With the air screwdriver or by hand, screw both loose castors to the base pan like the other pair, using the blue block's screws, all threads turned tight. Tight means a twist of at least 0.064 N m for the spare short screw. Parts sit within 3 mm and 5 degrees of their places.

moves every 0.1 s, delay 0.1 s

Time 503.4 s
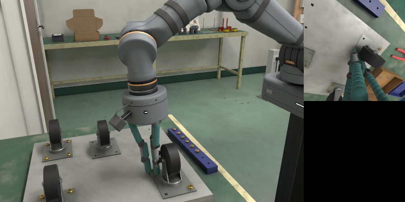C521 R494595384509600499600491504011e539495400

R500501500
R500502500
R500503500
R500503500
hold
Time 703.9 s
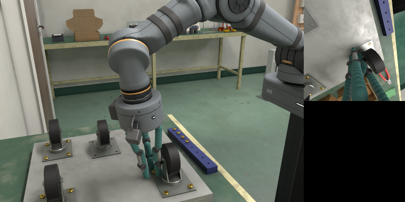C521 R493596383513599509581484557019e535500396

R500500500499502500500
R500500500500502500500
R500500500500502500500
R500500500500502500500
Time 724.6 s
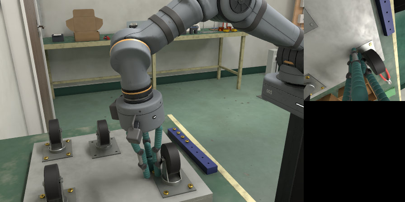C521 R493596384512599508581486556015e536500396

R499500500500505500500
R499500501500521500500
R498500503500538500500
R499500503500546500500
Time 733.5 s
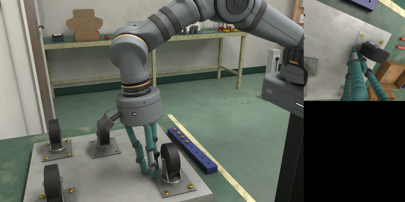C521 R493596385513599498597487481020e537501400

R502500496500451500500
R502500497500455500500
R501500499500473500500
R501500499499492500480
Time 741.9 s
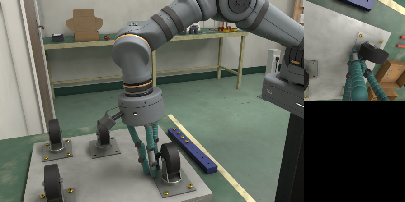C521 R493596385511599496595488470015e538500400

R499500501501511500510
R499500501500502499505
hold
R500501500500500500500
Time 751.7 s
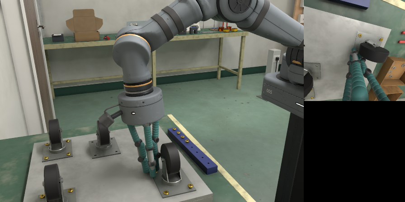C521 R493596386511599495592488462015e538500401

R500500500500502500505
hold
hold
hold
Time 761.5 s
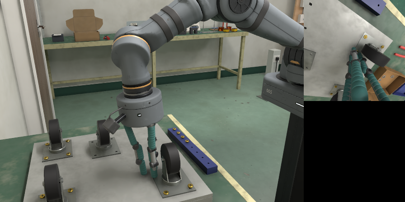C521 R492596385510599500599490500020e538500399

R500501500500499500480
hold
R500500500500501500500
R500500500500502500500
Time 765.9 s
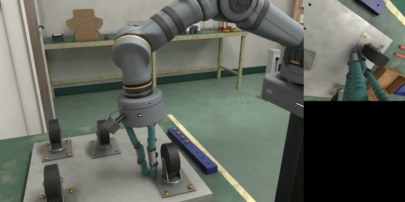C521 R493596385510599500599490498014e538500399

R500500500500504500500
hold
hold
R500500500500501500500
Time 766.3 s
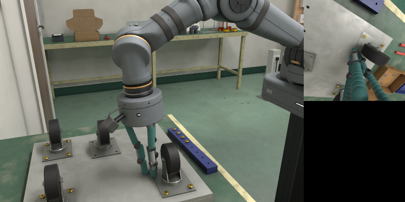C521 R493596385510599499599490494014e538500399

R500500500500502500500
hold
hold
hold
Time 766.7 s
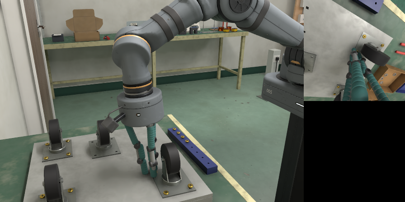C521 R493596385510599499599490492014e538500400

hold
hold
R501500499
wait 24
R501500499500502500500
R501500499500504500500
R501500499500504500500
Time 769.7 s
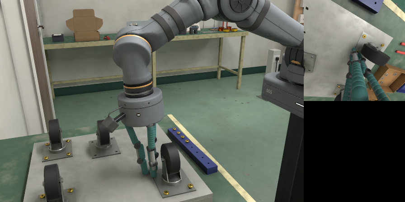C521 R493596385510600499599490491014e538500399

R501500499500503499500
hold
hold
R501500499500501500500
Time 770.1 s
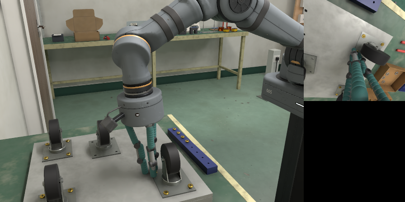C521 R493596385510599499599489488014e538500400

hold
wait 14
R501500499500501500510
R501500499500501500505
hold
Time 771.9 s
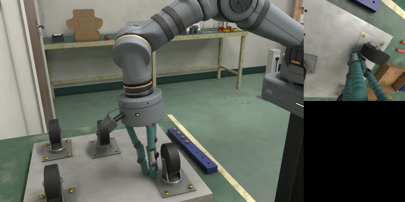C521 R493596385510599499599490488015e538500399

hold
hold
R499498500
R499495500
R498485500
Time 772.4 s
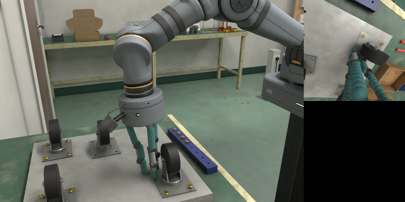C521 R493596385510599499599490487020e538500399

R497473501500499500500
R498464500499494500500
R499459499498487501500
R503458498497475501500
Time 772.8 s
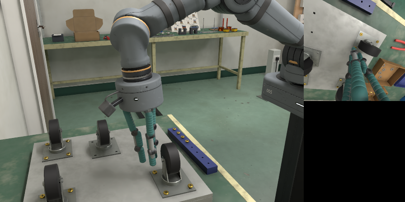C521 R492586385510600499599490491020e539495401

R507460497497463502500
R509469495496455503500
R512478494496451503500
R513488494497450503500
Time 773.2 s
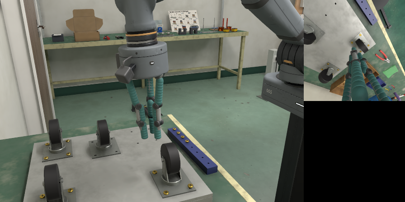C521 R494569383507600498591495541020e545485402

R514496494497450503500
R514500494498450503500
R514500495498450503500
R514500494498450503500
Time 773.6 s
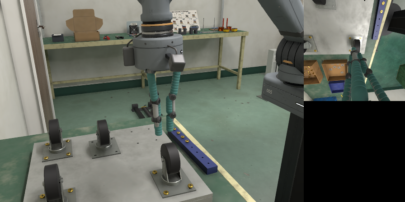C521 R500565381503600498537501593020e552478403

R514500494499450503500e515492498
R514500494500450503500e515493498
R515500494500450504500e515492500
R514500495500450504500
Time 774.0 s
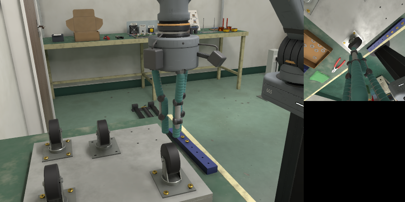C521 R507565378499600497462502593020e559474402

R514500494501450504500
R514500494502450503500
R514501494502450503500
R513505494502451504500
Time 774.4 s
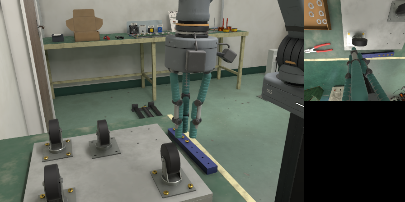C521 R513565376495600497409497541020e565470403

R513511494502453504500
R510521494503460503500
R506531495502470502500
R501536497501483501500
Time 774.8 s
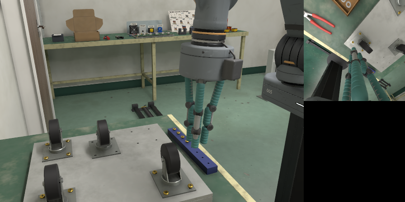C521 R518571373492600496404491473020e568469403

R499537498500493501500
R498533499
R498526499500500500500
R498517499
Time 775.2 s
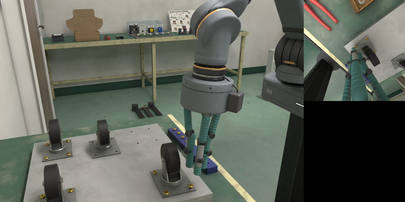C521 R518585372492600496410491457020e561473398

R499509499
R500504500
hold
hold
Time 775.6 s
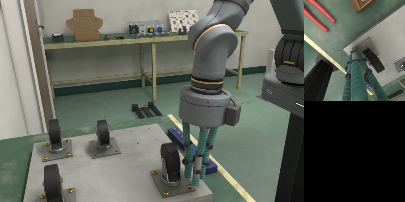C521 R518592371492600496410491457020e558476396

R500500500
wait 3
R499503500
R499507500
R499507500500499500500
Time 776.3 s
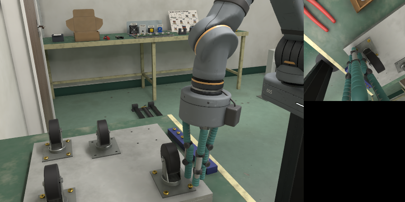C521 R518592371492600496410491457020e558476396

R499506500
R499505500
R499504500500499500500
R500503500
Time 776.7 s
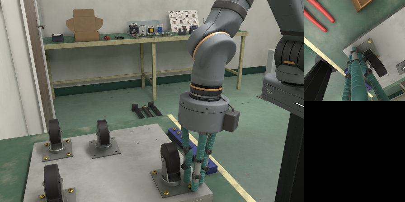C521 R517595371492600496411491456019e556477395

R500502500
hold
R500501500500500500480
R500500500500501500500
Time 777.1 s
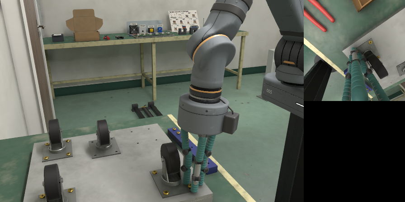C521 R517596371492600496411491455020e556478395

R500500500500502500500
R500500500500502501500
R500500500500506501500
R501500498500525500500
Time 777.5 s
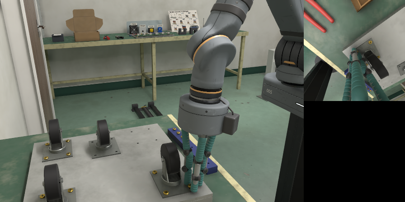C521 R517596371491600496410490457015e556478395

R501499497500545499500
R500500496500554500500e509508487
R499500496499556500500
R499500496499556501500
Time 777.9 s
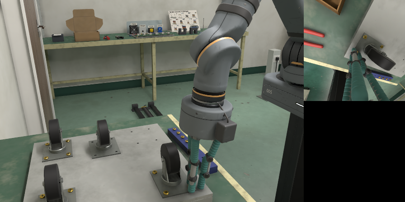C521 R517596370491600502401491512014e559480390

R498499497499556501500
R497499497499556501500
R496499498499556501500
R496499499500556501500
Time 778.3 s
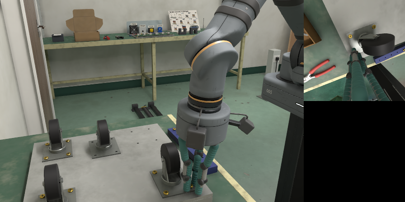C521 R516596369495600508444490582014e558485387

R496499499500552501500
R498499500500532501500
R499499500500511501510
R500499500500502501505
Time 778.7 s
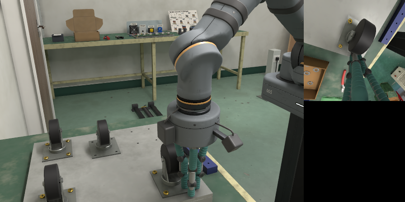C521 R515596368502600510510490599014e555489386

hold
hold
hold
hold
R502500500500476500500
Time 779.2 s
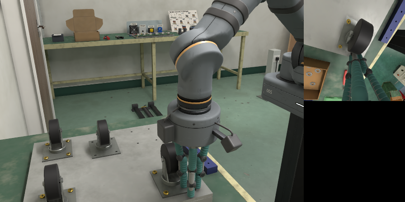C521 R515596368501600510512490599019e555488386

R504500500500452500500
R505500500500444500500
R504500502500444500500e509490504
R504500504500443499500e507490507
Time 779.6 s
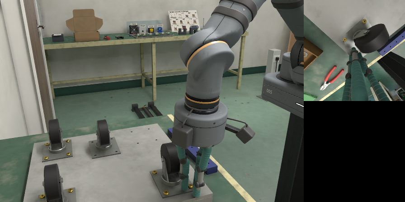C521 R516596368495600509456490589019e558485386

R503500504500443499500e503490509
R501500504500444500500
R501500505500444500500
R500500505500443499500
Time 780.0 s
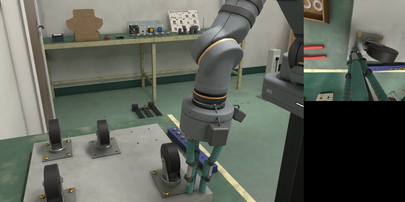C521 R517596370490599502404490525019e560481390

R498500504500447499500
R498500503500468499500
R500500501500489500481
R501500499500500500500
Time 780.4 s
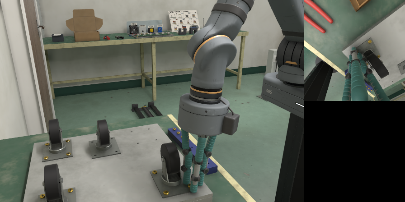C521 R517596372491600496409490459019e556478395

hold
R500500500500502500500
R500500500500506500500
R501500498500525500500
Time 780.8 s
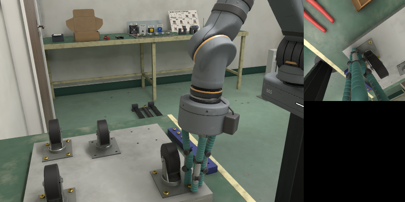C521 R517596371491600496410490457015e557478395

R501500497500546500500
R500500496500555500500
R499500496499556500500
R498500496499556500500
